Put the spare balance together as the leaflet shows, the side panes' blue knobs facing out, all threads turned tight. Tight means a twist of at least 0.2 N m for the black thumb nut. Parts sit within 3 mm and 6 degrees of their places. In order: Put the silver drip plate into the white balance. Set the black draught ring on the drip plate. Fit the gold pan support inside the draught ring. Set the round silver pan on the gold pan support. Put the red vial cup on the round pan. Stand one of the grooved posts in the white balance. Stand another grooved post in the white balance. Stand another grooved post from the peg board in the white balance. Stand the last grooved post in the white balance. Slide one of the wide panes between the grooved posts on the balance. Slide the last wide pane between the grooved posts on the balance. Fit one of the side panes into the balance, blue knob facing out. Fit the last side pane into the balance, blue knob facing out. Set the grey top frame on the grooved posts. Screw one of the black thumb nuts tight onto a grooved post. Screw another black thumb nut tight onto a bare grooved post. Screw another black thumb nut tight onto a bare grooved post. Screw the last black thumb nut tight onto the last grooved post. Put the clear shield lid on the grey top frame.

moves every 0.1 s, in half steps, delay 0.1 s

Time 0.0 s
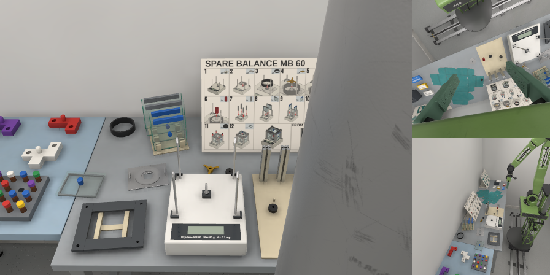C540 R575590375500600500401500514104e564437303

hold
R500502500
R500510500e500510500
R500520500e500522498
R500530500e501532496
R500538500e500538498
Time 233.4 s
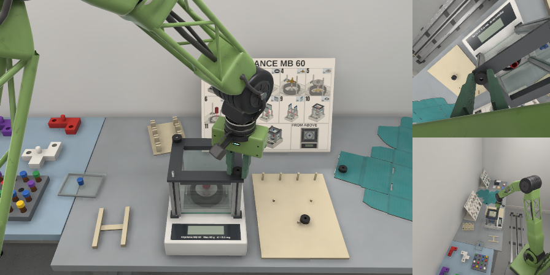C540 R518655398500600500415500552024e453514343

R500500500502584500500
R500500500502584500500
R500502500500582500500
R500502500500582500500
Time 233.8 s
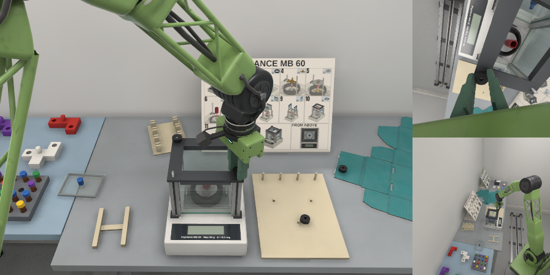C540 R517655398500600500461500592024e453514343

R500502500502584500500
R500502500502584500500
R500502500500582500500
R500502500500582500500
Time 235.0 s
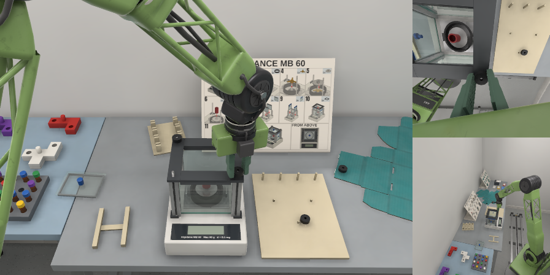C540 R518656398500600500598500520024e453514343

R500502498500582500500
R500502500500584500500
R500502498500574500500
R500502500500542500500
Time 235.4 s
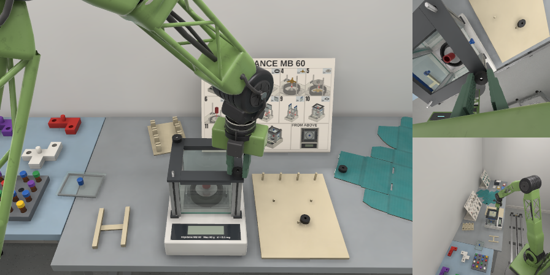C540 R518656398500600500589500454024e453514343

R500502500500514500500
hold
hold
R500502500500484500510
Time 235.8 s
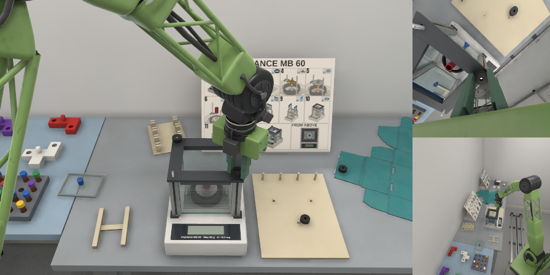C540 R518656398500600500582500443024e453514343

R500502500500464500509
R500500500500442500500
R500498500500426500500
R500500500500418500500
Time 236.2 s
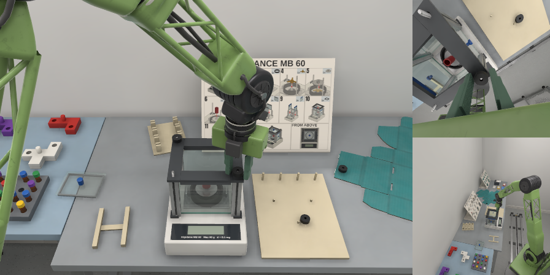C540 R518656398500600500594500465033e453514343

R500500500500418500500
R500500500500418500500
R500500500500416500500
R500500500500416500500
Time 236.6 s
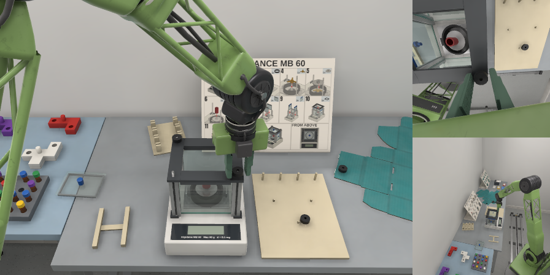C540 R518656398500600500597500524033e453514343

R500500500500416500500
R500500498500416500500
R500500500500416500500
R500500500500418500500
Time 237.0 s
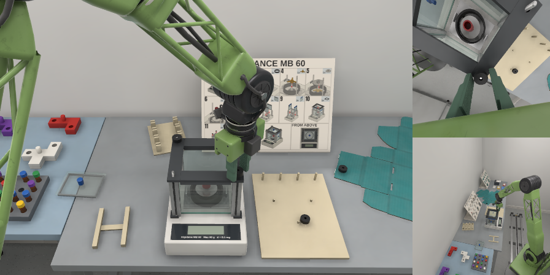C540 R518656398500600501559500581033e453514343

R500500500500418500500
R500500500500416500500
R500500500500416498500
R500500500500416498500
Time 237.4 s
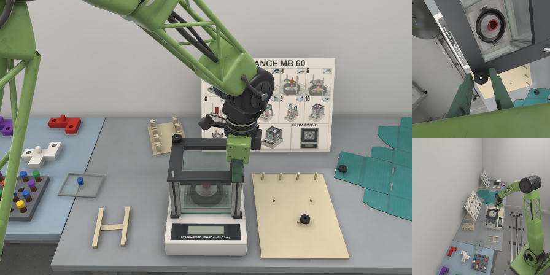C540 R518656398500600501501499600033e453514343

R500500500498418500500
R500500500498418500500
R500500500500416500500
R500498498500416500500
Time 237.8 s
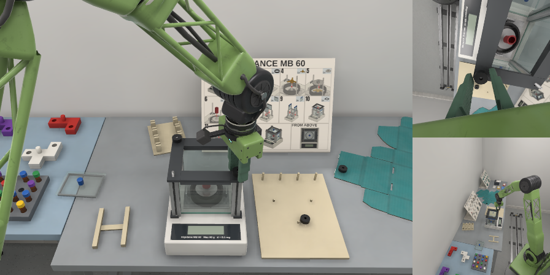C540 R518656398500600500450500586033e453514343

R500500500500416500500
R500500500500416500500
R500500500500418500500
R500500500500418500500
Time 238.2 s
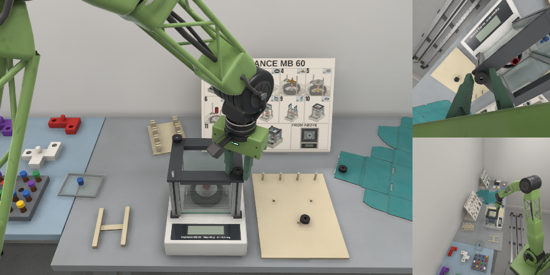C540 R518656398500600501409500541033e453514343

R500500500500416500500
R500500500500416498500
R500500500500416498500
R500500500498418500500
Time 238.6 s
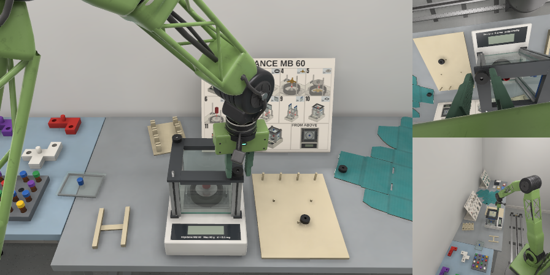C540 R518656398501600501404501473033e453514343

R500500500498418500500
R500500500500416500500
R498498500500416500500
R500500500500416500500
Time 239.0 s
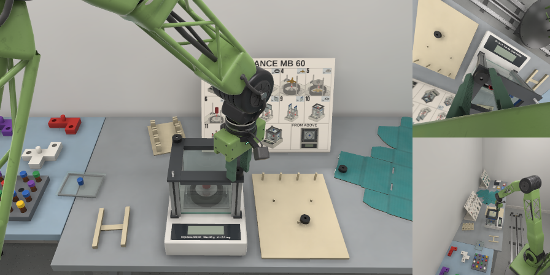C540 R518655398500600500431500427033e453514343

R500500500500416500500
R500500498500418500500
R500500500500418500500
R500500500500416500500
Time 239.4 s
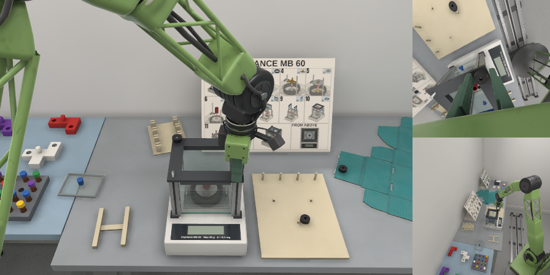C540 R518655398500600500486500401033e453514343

R500500500500416498500
R500500500500438498500
R500500500500472500500
hold
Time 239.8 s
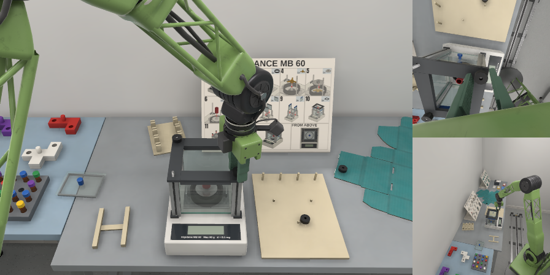C540 R518655398501600501541500409033e453514343

R500500500500500500483
hold
hold
hold
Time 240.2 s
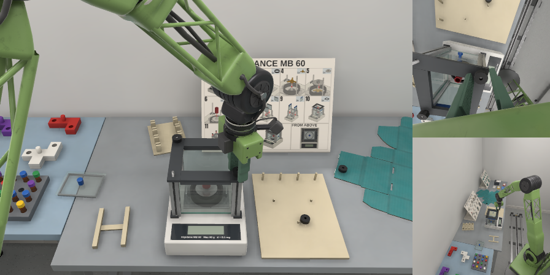C540 R518655398501600501543500410033e453514343

hold
hold
hold
hold
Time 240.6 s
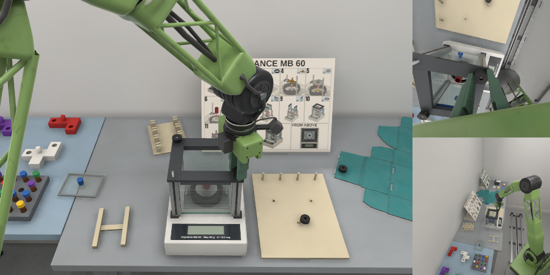C540 R518656398501600501543500410024e453514343

hold
R500500500500522500500
R500500500500554500500
R500500500500574500500
